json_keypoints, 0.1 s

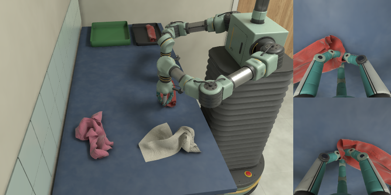R 458 -119 16, 0 0 -100, 17 99 0, 1, tips 0 -4 147, 8 7 147, -8 6 147. L 507 118 17, 0 -1 -100, 18 98 -1, 2, tips 0 5 146, 11 -7 145, -5 -7 148. Base. Camera 749 1170 874, -11 -79 -61, -99 14 0
{"right": {"points": [458.4, -119.1, 136.1, 456.7, -128.8, 16.0, 460.2, -108.2, 16.1], "thumb": [0.0, -4.3, 146.6], "index": [8.3, 7.4, 146.6], "middle": [-8.3, 5.6, 147.5]}, "left": {"points": [506.6, 118.6, 136.7, 508.7, 128.3, 16.6, 504.8, 107.0, 16.8], "thumb": [0.0, 5.0, 145.6], "index": [11.3, -6.6, 145.0], "middle": [-4.9, -6.9, 147.6]}, "base": [0.0, 0.0, 0.000]}

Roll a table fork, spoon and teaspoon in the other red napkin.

{"right": {"points": [460.3, -119.2, 146.4, 454.2, -154.4, 26.3, 466.2, -82.9, 26.6], "thumb": [0.0, 29.5, 118.5], "index": [-31.2, -18.4, 104.5], "middle": [32.6, -18.5, 103.9]}, "left": {"points": [507.0, 118.2, 147.0, 513.1, 150.8, 26.7, 501.0, 83.6, 27.2], "thumb": [0.0, -26.2, 120.6], "index": [-26.9, 15.3, 109.1], "middle": [34.8, 20.1, 102.5]}, "base": [0.1, 0.3, 0.000]}
